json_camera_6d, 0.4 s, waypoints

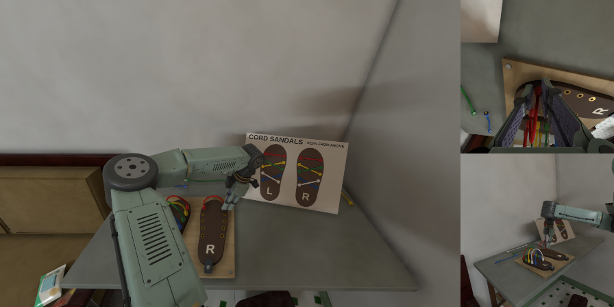R -11 206 703, -35 80 49, 19 57 -80, 16. Base. Camera 608, 0 -84 -54
{"arm": {"position": [-0.011, 0.206, 0.703], "rotation": [0.919, 0.185, 0.348, 0.187, 0.574, -0.797], "gripper": 0.016}, "base": [0.000, 0.000, 0.000]}

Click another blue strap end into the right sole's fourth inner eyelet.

{"arm": {"position": [-0.009, 0.204, 0.702], "rotation": [0.918, 0.188, 0.349, 0.184, 0.576, -0.797], "gripper": 0.027}, "base": [0.000, 0.000, 0.000]}
